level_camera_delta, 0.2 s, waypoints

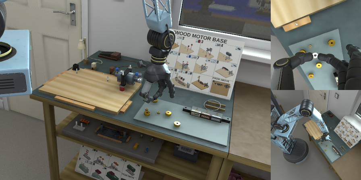R 125 563 962, 1 100 0, 69 -1 73, 12, tips 0 -20 158, 30 102 172, 0 15 160, -30 100 173. Base. Camera 615, 4 48 88, 100 -8 0

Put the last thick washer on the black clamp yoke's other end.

R467480533500525500488t500502499i500498501m500494497r500500500 B500500500
